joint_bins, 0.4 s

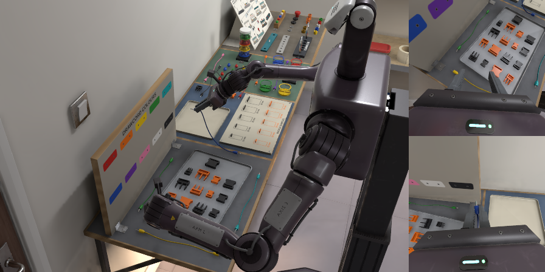R joints 9 50 -15 101 -36 -32 64, 600 -302 175, 73 14 -67, 19 -98 0, 10. L joints 24 47 -28 85 -64 -5 30, 533 206 111, 28 -58 -76, -90 -44 0, 56. Torso joints 841. Base. Camera 47 1151 1276, 27 -73 -63, -94 -34 0

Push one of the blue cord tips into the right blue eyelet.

122 151 164 170 87 137 169 0 128 128 128 128 128 128 128 129 128 128 128 128
